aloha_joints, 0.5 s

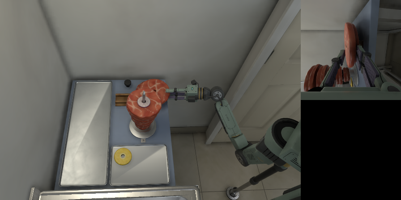R joints 94 14 -71 123 -112 65 49, 752 -44 54, 81 55 -20, -17 -12 -98, 32. Torso joints 608. Base. Camera 388 591 1089, 33 -43 -84, -75 -66 4
[1.635, 0.239, -1.244, 2.145, -1.951, 1.142, 0.862, 0.27, 0.608, 0.000, 0.000, 0.000]

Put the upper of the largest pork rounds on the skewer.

[1.635, 0.239, -1.244, 2.145, -1.951, 1.142, 0.862, 0.12, 0.608, 0.000, 0.000, 0.000]
